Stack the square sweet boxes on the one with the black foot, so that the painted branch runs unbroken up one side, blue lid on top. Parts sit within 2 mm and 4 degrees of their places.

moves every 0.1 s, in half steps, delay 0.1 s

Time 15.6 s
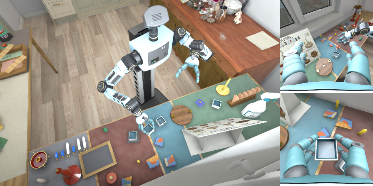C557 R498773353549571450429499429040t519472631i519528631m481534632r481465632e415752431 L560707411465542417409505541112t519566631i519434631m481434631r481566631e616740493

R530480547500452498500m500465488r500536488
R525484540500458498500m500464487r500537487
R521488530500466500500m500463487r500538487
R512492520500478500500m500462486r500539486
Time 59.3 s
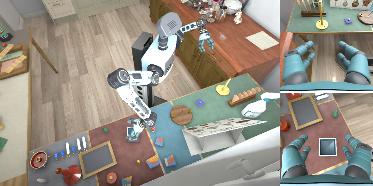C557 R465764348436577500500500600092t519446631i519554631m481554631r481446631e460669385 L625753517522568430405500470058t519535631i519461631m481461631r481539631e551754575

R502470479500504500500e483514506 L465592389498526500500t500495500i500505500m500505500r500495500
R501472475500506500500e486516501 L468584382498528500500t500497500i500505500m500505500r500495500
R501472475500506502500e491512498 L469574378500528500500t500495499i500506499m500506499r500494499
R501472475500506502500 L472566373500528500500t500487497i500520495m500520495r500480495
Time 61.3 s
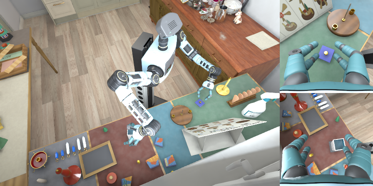C557 R467742332436577509513499599092t519446631i519554631m481554631r481446631e459671383 L605785421463571440414500551040t519528631i519472631m481472631r481528631e599768522

hold
hold
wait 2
R499498506 L501498504
hold
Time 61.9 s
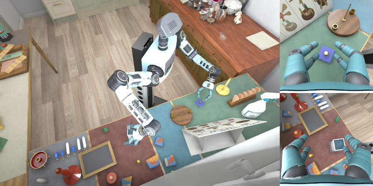C557 R467742332436577509513499599092t519446631i519554631m481554631r481446631e459671383 L605785420464571439414500551040t519528631i519472631m481472631r481528631e599768522

L501500504
L501500504
R498498502
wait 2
L495514497t500496499i500505499m500505499r500495499
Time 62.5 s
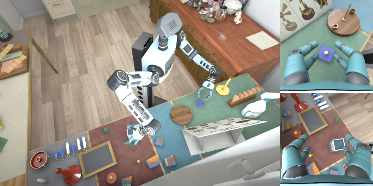C557 R467742332436577509513499599092t519446631i519554631m481554631r481446631e459671383 L606785421464571439414500551040t519528631i519472631m481472631r481528631e599768522

L492528491t500486496i500520494m500520494r500480494
L487544486t500495499i500507499m500507499r500493499
L487550486t500485495i500522492m500522492r500478492
L489550488t500505502i500492503m500492503r500508503
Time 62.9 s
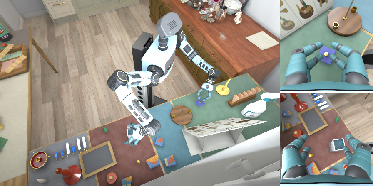C557 R467742332436577509513499599092t519446631i519554631m481554631r481446631e459671383 L604790419463571439414500551020t519519629i519484628m481483628r481516628e598769522

L492542491
L495530497
L498520498
hold
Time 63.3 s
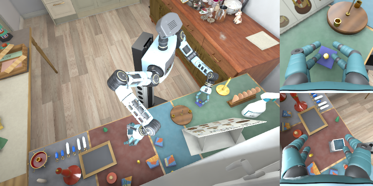C557 R467742332436577509513499599092t519446631i519554631m481554631r481446631e459671384 L603797417463571439414500551030t519523631i519477631m481477631r481522631e596770521

hold
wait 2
Lt500495500i500505500m500505500r500495500
hold
Li500505500m500505500r500495500
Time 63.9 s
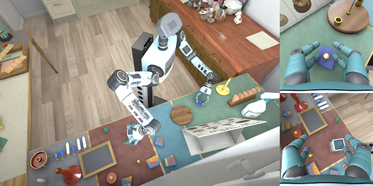C557 R467742332436577509513499599092t519446631i519554631m481554631r481446631e459671383 L603798417464571439414500551030t519523631i519477631m481477631r481523631e595770521

Lt500495500i500505500m500505500r500495500
Lt500495500i500505500m500505500r500495500
Li500505500m500505500r500495500
Lt500495500i500505500m500505500r500495500
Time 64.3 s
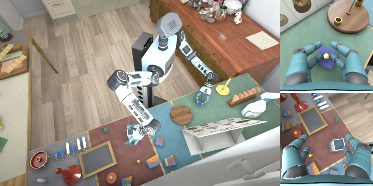C557 R467742332436577509513499599092t519446631i519554631m481554631r481446631e459671383 L603798417464571439414500551018t519517631i519483631m481483631r481517631e595770521

Lt500495500i500505500m500501500r500499500
Li500505500
L498500502t500495500i500505500
Lt500495500i500505500
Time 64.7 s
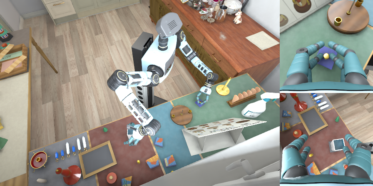C557 R467742332436577509513499599092t519446631i519554631m481554631r481446631e459671383 L603798417464571439414500551006t519511631i519488631m481484632r481516632e595770521

Lt500495500i500505500
Lt500499500i500502499m500503499r500497499
Lt500498498i500505497m500508497r500492497
L498492502t500495497i500510495m500513495r500487495
L499478504t500492495i500513493m500516493r500484493
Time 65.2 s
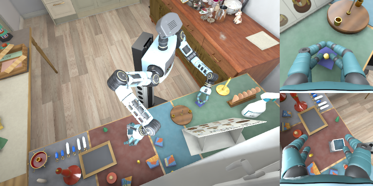C557 R467742332436577509513499599092t519446631i519554631m481554631r481446631e459671383 L603798417464571439414500551000t519507631i519493631m481485631r481515631e595770521

L499454504500498500500t500499499i500503498m500506498r500494498e505496497
L495426507500496500500i500502499e512494498
L490398510500494500500t500500501i500501499e516490497
L487376515500492500500t500499500e524484495
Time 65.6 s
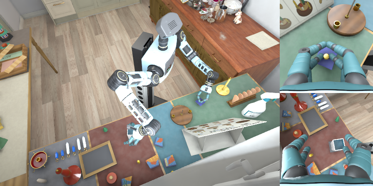C557 R467742332436577509513499599092t519446631i519554631m481554631r481446631e459671384 L603792417464571439414500551000t519507630i519494630m481485631r481515631e596770521

L483364518500490500500i500502499e527478490
L481360518500488500500i500503499e531474483
L481370518500490500500e530474477
L485390515500492500500
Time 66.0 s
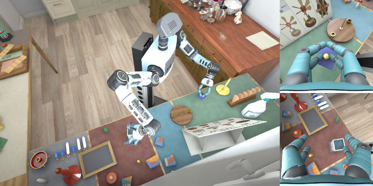C557 R467742332436577509513499599092t519446631i519554631m481554631r481446631e459671383 L601771419468571437411500546000t519507630i519493630m481485631r481515631e600766520

L488422511
L491456508
L497480505498498500500
hold
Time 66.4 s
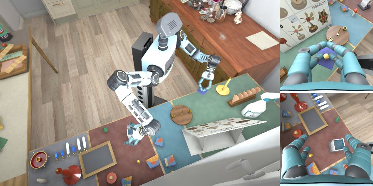C557 R467742332436577509513499599092t519446631i519554631m481554631r481446631e459671383 L599756421470571436409500542000t519507630i519493630m481485631r481515631e604763516

hold
L498500502500500500500
L498500502
B499497494
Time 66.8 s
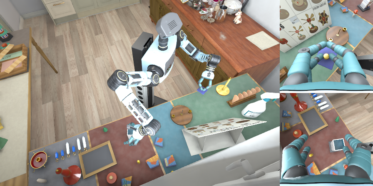C557 R467742332436577509513499599092t519446631i519554631m481554631r481446631e459671384 L599755421471571436409500542000t519507630i519493630m481485631r481515631e604763517

B497492483
B494486470
R492502500500500498500 B492480459
B490475450
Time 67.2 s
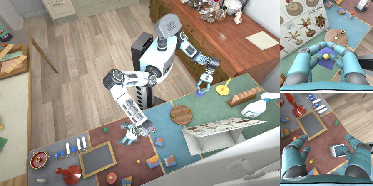C557 R455742333437576513519499598092t519446631i519554631m481554631r481446631e451671384 L592756413466571438412500548000t519507630i519493630m481485631r481515631e604763510

B488472441
R498500500 B486469434
B484466428
B483464425
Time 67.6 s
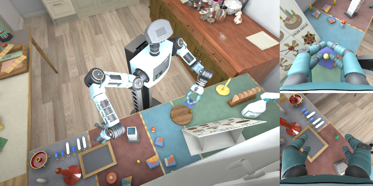C557 R418742338441577524537499593092t519446631i519554631m481554631r481446631e426671389 L567756391456571445422500563000t519507630i519493630m481485631r481515631e598763486

B483464423
B484464424
B484466426
B485468431
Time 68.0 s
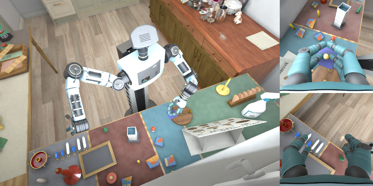C557 R373742354448577537558499582092t519446631i519554631m481554631r481446631e394671402 L531755371444571457439500579000t519507630i519493630m481485631r481515631e583763456

B487470437
L503498505 B489474446
B491479455
B493484465
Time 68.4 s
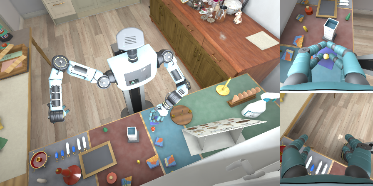C557 R343742374456577546571499570092t519446631i519554631m481554631r481446631e370671418 L501755362437571468455500589000t519507630i519493630m481485631r481515631e567763435

B496489476
B498494489
hold
hold
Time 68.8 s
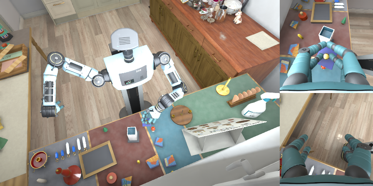C557 R334742382459577549576499565092t519446631i519554631m481554631r481446631e362671426 L491755360435571472460500592000t519507630i519493630m481485631r481515631e559763428

hold
hold
hold
hold
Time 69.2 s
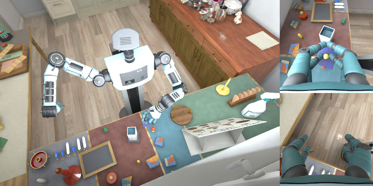C557 R334742382458577549575499566092t519446631i519554631m481554631r481446631e362671426 L491755360435571472460500592000t519507630i519493630m481485631r481515631e559763428

hold
hold
L489500496
L471500490502500502500
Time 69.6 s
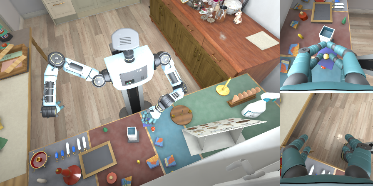C557 R334742382458577549575499566092t519446631i519554631m481554631r481446631e362671426 L491755360435571472460500592000t519507630i519493630m481485631r481515631e559763428

L447502478503502504500
L425504471505502505500
L409506464504502507500e439494453
L402510461504502507500e431494453
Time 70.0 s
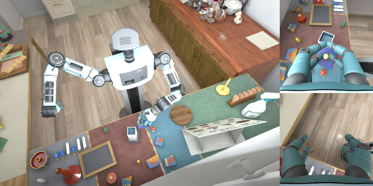C557 R334742382458577549575499566092t519446631i519554631m481554631r481446631e362671426 L482756356434570474461497592000t519507630i519493630m481485631r481515631e555762423

L407514464503502505500e435494460
L420516469503502505500e445494469
L445518479
L467518488
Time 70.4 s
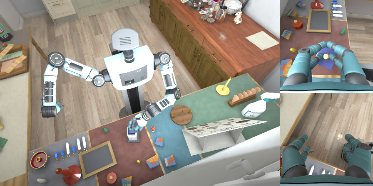C557 R334742382458577549575499566092t519446631i519554631m481554631r481446631e362671426 L467759350431569477462494592000t519507630i519493630m481485631r481515631e544761416

L487518497
L496518501
L500514502
L500510502
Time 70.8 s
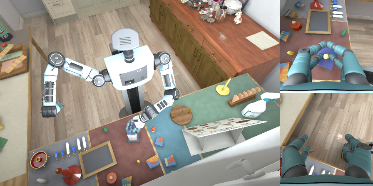C557 R334742382458577549575499566092t519446631i519554631m481554631r481446631e362671426 L464762349431568477462493592000t519507630i519493630m481485631r481515631e542761415

L502508502
L502506502498500498500
L501508504494500493500
L499510506490500490500
